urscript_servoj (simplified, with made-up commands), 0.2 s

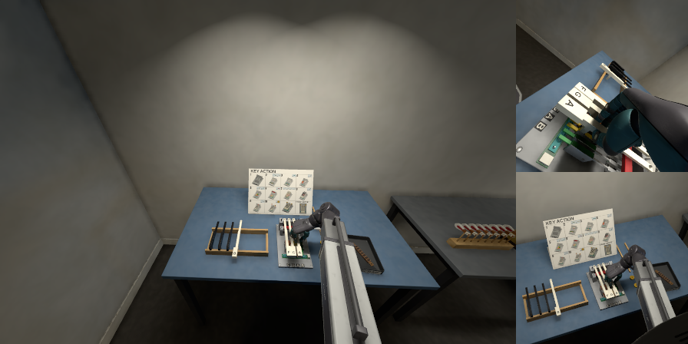R joints 14 82 92 38 -91 -104, 587 -16 94, 0 4 -100, 3 100 4, 8, tips 15 36 122, 24 59 122, 6 59 123, -8 29 70, -16 30 62. Torso joints 693. Base. Camera 43 173 872, 83 2 -56, 3 -100 0
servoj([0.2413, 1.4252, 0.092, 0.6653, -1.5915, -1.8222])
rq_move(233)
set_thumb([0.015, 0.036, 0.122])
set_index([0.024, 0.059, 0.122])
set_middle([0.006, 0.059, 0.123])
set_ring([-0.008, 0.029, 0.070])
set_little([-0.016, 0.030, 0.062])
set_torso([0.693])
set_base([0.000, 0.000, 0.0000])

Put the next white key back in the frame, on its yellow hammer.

rq_move(255)
set_thumb([0.015, 0.035, 0.122])
set_index([0.024, 0.058, 0.122])
set_middle([0.006, 0.058, 0.123])
set_ring([-0.008, 0.029, 0.071])
set_little([-0.016, 0.030, 0.063])
